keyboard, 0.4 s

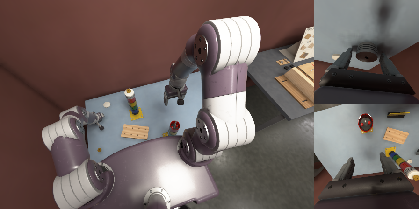R 88 604 367, 0 100 1, -95 0 -30, 76. L -474 967 426, -25 88 41, -86 0 -51, 82. Base. Camera 997, 0 87 49, 100 0 0

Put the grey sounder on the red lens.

L> x55
